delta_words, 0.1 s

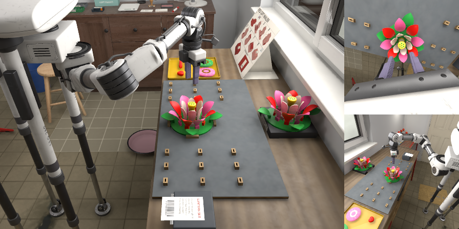R 59 509 966, 0 100 0, 48 0 -88, 42. Base. Camera 733, -2 57 82, 100 3 0

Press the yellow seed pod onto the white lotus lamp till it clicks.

done
